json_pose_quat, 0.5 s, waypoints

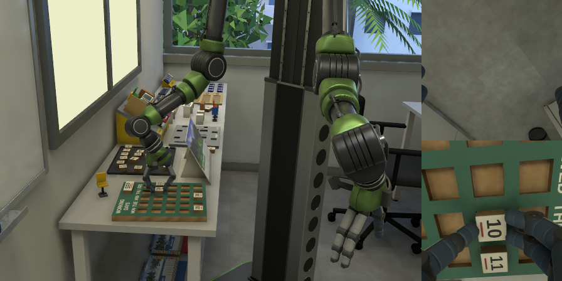R 366 -210 40, 0 0 -100, 77 -63 0, 25, tips 0 -21 145, 12 21 146, -12 21 147. L 442 594 234, 0 0 -100, -100 0 0, 126, tips 0 75 145, 12 -74 147, -12 -74 147. Base. Camera 1198 956 720, -64 -69 -33, -74 67 3
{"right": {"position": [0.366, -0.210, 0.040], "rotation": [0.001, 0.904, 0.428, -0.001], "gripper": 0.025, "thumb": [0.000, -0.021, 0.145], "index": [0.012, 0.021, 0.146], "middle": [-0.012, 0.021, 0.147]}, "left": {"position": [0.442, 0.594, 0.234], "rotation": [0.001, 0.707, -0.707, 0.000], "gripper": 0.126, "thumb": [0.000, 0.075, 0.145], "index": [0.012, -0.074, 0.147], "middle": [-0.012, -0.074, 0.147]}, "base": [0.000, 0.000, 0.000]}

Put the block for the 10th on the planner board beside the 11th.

{"right": {"gripper": 0.033, "thumb": [0.000, -0.025, 0.145], "index": [0.012, 0.025, 0.147], "middle": [-0.012, 0.025, 0.147]}}
